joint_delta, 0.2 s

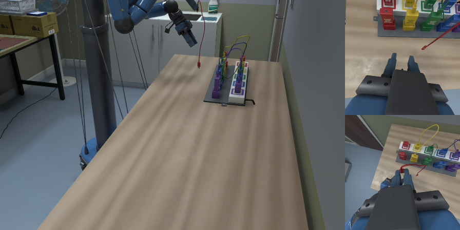R joints -37 4 139 -8 -104 7, 437 14 1200, 58 27 -77, 42 -91 0, 12. L joints -33 -15 119 -14 -71 24, 428 49 1002, 58 -11 -81, -17 -99 1, 34. Torso joints 835. Base. Camera 732 -1622 1478, -21 85 -48, 97 24 0

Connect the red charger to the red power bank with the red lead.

R499500500499500500488 L501499500501500499500 B500500500
